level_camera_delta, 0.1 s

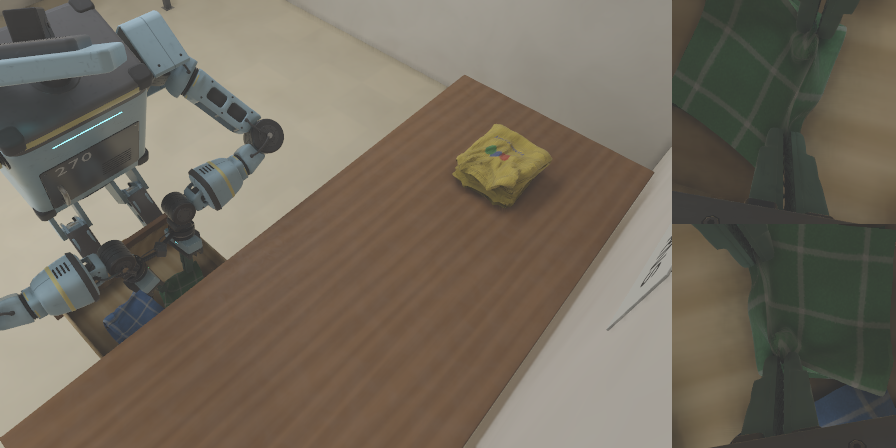R -446 1218 698, 25 95 18, 72 -6 -69, 3. L -384 1220 766, -2 96 -27, -75 16 64, 4. Base. Camera 1903, 3 79 61, 100 -4 0

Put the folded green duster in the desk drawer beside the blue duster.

R500500501500500500499 L499500502500500500496 B500500500
